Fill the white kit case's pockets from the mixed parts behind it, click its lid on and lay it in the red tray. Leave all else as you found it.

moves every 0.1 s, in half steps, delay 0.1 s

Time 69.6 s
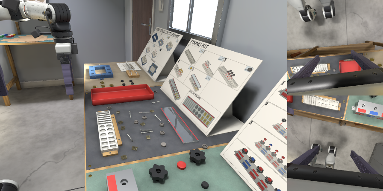C526 R425553340500600500533500406128e432497266 L432576425500600500467500594128e371509469

hold
B503500496
B510500485
B519499470
L504502499 B529499456
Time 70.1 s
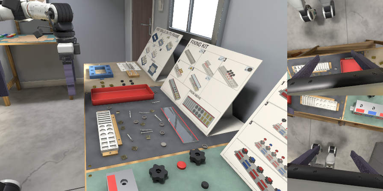C526 R428552337500600500529500404128e432497263 L439576422500600500471500596128e381509468

R501502497 B536498444
B542498436
R501500497 L501500497 B545497431
B546497429
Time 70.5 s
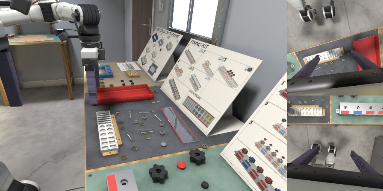C526 R442553324500600500510500401128e432497250 L469576404500600500490500599128e420509461

B544497431
B540498437
B535498445
B528498456
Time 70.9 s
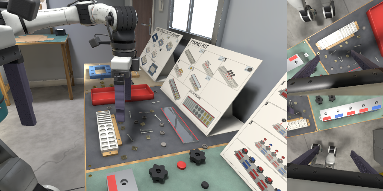C526 R453553307500600500491500400128e428497236 L495576380500600500509500600128e458509446

B519499470
R499500503 L499500503 B509500485
L498498505
hold
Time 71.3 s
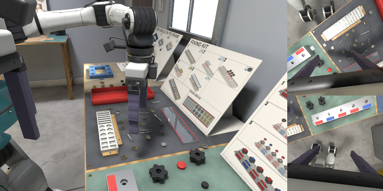C526 R455553302500600500485500401128e427497233 L502576373500600500515500599128e468509440

hold
hold
hold
L500500500500498500460
L499500503500482500460
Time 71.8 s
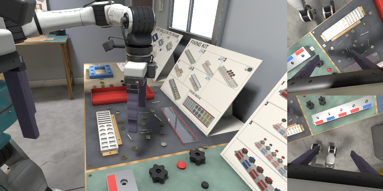C526 R455553302500600500485500401128e427497233 L501576373500600500514500599128e468509440

L496502506500464500460
L493506509500448500500
L493510509500436500460
L491516510500426500460
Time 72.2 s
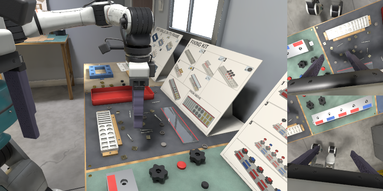C526 R455553302500600500485500401128e427497233 L500577374500600500477500597088e467509442

L492522512500416500460
L490526512500410500460e494504513
L490528514500406500460e492500514
L490530514500404500460
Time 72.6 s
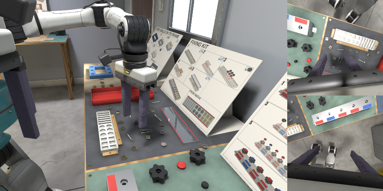C526 R455553302500600500485500401128e427497233 L498583377500600500422500562048e466510445

L488532513500406500465
L490532512500408500500
L490534512500412500500
L492534512500420500500
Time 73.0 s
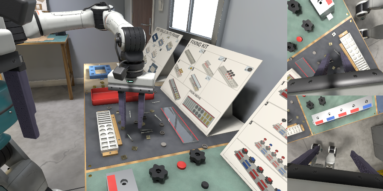C526 R455553302500600500485500401128e427497233 L496589380500600500400500505031e465512447

L491532510500430500500
L495528508499442498500
L497526508500456500500e498506505
L497516503500476500500e499500503
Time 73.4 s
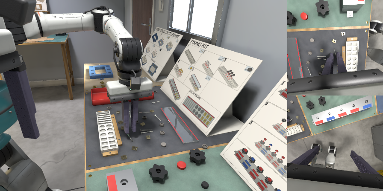C526 R455553302500600500485500401128e427497233 L495597382500600500411500454013e464515449

hold
hold
hold
L500510500
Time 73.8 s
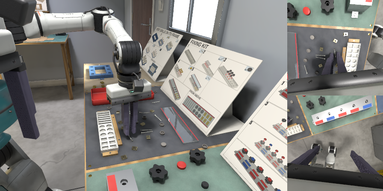C526 R455553302500600500485500401128e427497233 L494597382500600500413500452013e464515449

L500522500
L500522500
L500516500
L501512502
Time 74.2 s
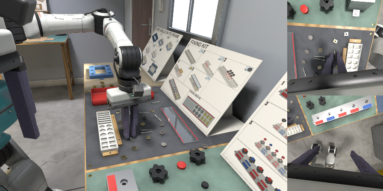C526 R455553302500600500485500401128e427497233 L494601382500600500412500452013e464517449

L501508502498500501487
L500504500
hold
hold
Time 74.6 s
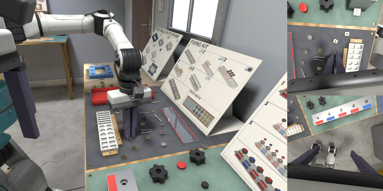C526 R455553302500600500485500401128e427497233 L495602382500600499412500452003e464518449

L500498500
L500486500
L497474503500498500500
L484470519502480499500
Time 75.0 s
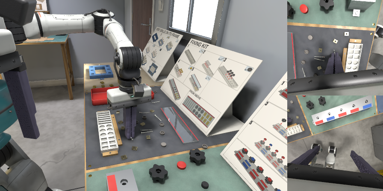C526 R455553302500600500485500401128e427497233 L494600383500600499413500451002e464517450

L469470535500458500500
L454474554500438500500
L442480567501424502500
L433488572501414502500e431492571
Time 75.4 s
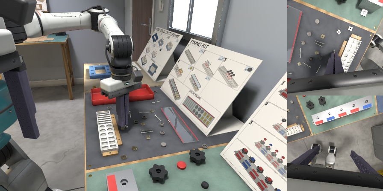C526 R455553302500600500485500401128e427497233 L487594392501600500435500424002e458515458

L430496576501408502500
L432504575501410502500
L437510571501418502500
L445518559501432502500
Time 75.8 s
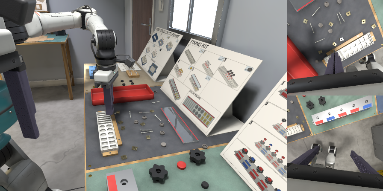C526 R455553302500600500485500401128e427497233 L471594410501600499504499400002e436517477

L459522545501448502500
L479514525501470502500
L494504507
hold
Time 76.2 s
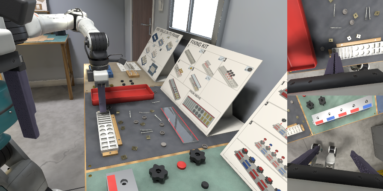C526 R455553302500600500485500401128e427497233 L465597416500600499529499404002e428519481

hold
L502504499
L502508499
L500508500
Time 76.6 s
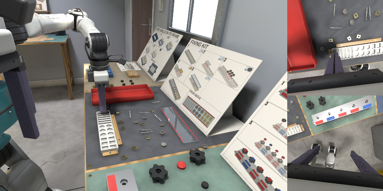C526 R455553302500600500485500401128e427497233 L465598416500600500529500404002e428519481

L500506500502500499511
hold
hold
hold
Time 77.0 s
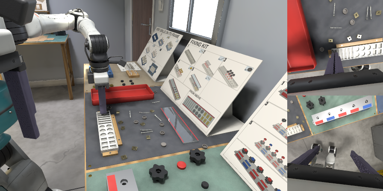C526 R455553302500600500485500401128e427497233 L465599416500600500529500404013e429519480

hold
hold
L500498500
L500486500
L503474501500496500500
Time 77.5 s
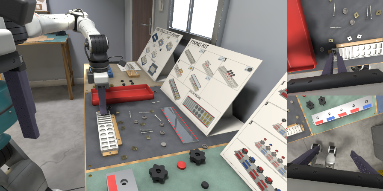C526 R455553302500600500485500401128e427497233 L465599416500600500529500404013e429519480

L515474501500478500500
L529480504500458500500
L543488505500436500500e520488490
L552496506500420500500
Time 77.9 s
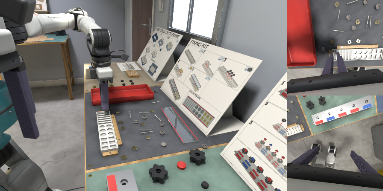C526 R455553302500600500485500401128e427497233 L470593417500600500550500413013e431517479

L560502505500410500500
L562508506500406500500
L562514506500408500500
L556518507500414500500e530498482
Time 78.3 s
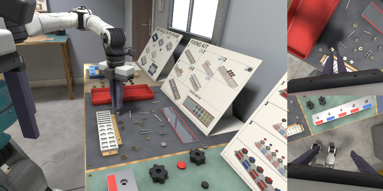C526 R455553302500600500485500401128e427497233 L483594418499600500593501464013e438517476

L546522504501430497500e526498484
L536524504501446497500e522502485
L520516503499470498500
hold
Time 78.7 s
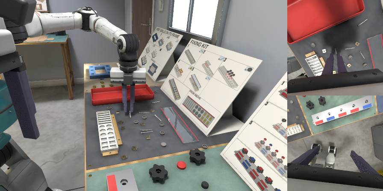C526 R455553302500600500485500401128e427497233 L492599418500600500599500512013e442517473

hold
L499500498500500500500
hold
L498502501
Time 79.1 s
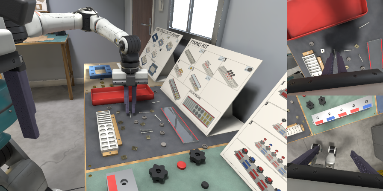C526 R455553302500600500485500401128e427497233 L492599418500600500599500514013e442517473

L498508501
L500516500
L500516500
L500512500500500500487
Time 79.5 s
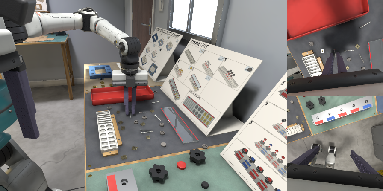C526 R455553302500600500485500401128e427497233 L492601418500600500599500513013e442518473

hold
hold
hold
L500498500
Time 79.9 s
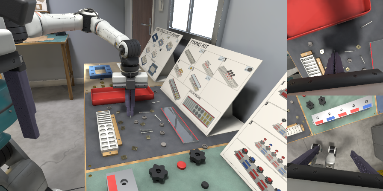C526 R455553302500600500485500401128e427497233 L492603418500600500599500513002e443518473

L500486500
L498474501500504500500
L486472497502522499500
L474474493500542500500
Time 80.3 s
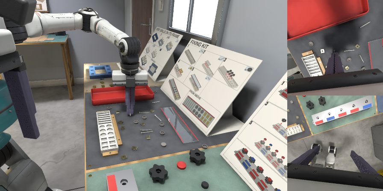C526 R455553302500600500485500401128e427497233 L492599418500600500599500510002e441517473

L460478490500564500500
L448484488500580500500
L442490488501590502500
L441494486501594502500
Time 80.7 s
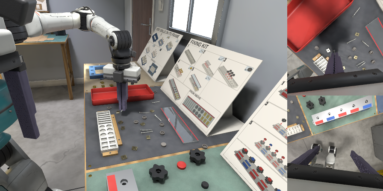C526 R455553302500600500485500401128e427497233 L482595416501600500591499459002e437517476

L441502486501592502500e480496510
L446508486499586503500
L455512489498570501500
L467518491500554500500
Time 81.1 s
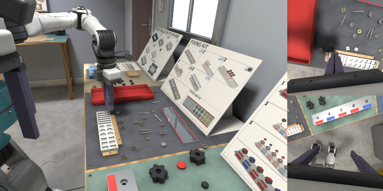C526 R455553302500600500485500401128e427497233 L470595413500600500546500411002e433517478

L481512494500530500500
hold
L500500500
L503500501500500500500
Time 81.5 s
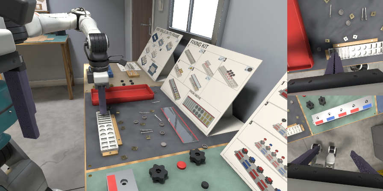C526 R455553302500600500485500401128e427497233 L466597413500600500529500404002e432518479

hold
L500500500
hold
L500506500
L500512500
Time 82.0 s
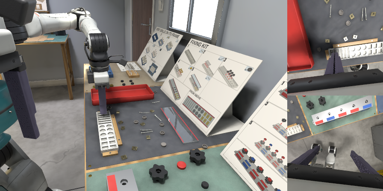C526 R455553302500600500485500401128e427497233 L466597413500600500529500404002e432518479

L498512501
L498508501500500500511
L500504500
hold
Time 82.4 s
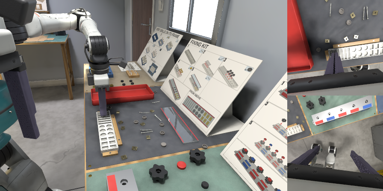C526 R455553302500600500485500401128e427497233 L466600413500600500529500404002e433518479

hold
hold
hold
L500498500
